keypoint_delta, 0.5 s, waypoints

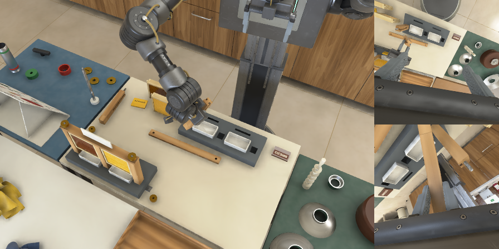R 39 969 756, 33 75 58, -60 -31 74, 25. L 224 631 778, 0 100 0, 93 0 -36, 110. Base. Camera 1210, -1 82 58, 100 1 0

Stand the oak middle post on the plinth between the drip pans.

R571546487503452552522479506 L500500500 B500500500
